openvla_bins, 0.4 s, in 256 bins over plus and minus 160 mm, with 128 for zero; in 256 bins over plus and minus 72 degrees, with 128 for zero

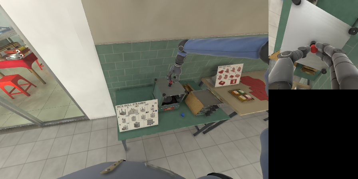R 393 -88 939, 0 70 72, -52 -61 59, 14, tips 0 -19 176, 15 16 178, -15 18 178. Base. Camera 975, 0 -70 -72

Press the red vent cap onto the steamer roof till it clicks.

128 136 135 128 128 128 1 128 126 129 128 129 129 128 129 128 128 128 128
